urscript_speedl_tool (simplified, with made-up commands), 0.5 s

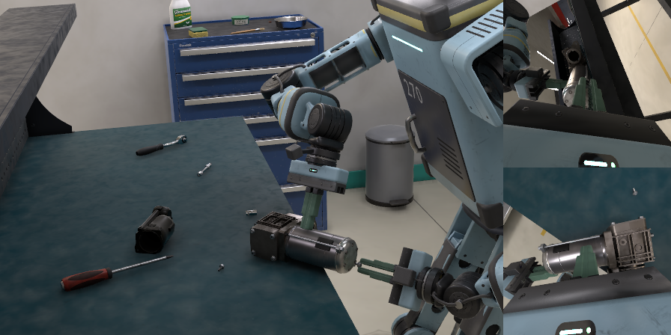R 80 612 1331, -26 90 -35, -82 -2 57, 0. L 193 696 1295, -81 -1 58, -33 83 -44, 7. Base. Camera 697, -2 34 94, 100 5 0

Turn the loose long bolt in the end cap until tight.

right: speedl(in_tool([0.000, 0.000, 0.000, 0.00, 0.00, 0.00]), a=5)
right: rq_move(255)
left: speedl(in_tool([-0.001, 0.004, 0.000, 0.02, -0.01, 0.89]), a=5)
left: rq_move(216)
set_base([0.000, 0.000, 0.000])
